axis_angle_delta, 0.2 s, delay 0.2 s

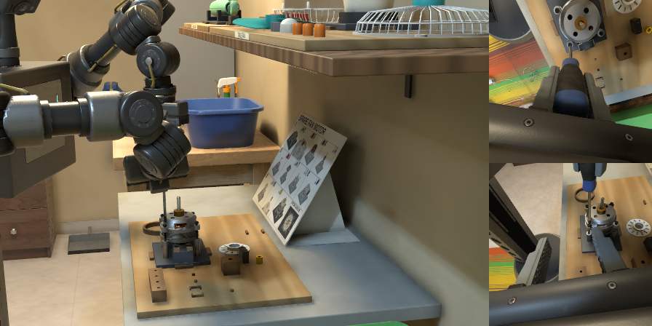R 459 -242 240, -34 81 -47, 90 42 7, 52. L 445 -102 255, 0 0 -100, 97 -24 0, 29. Base. Camera 822 -1457 558, -14 96 -22, 99 14 -1

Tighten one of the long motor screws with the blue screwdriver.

right position: 0.0 0.0 0.0
left position: 0.0 0.0 -0.7; rotation: 0.00 0.00 1.00 10.0; gripper: 0.1
base: 0.0 0.0 0.0
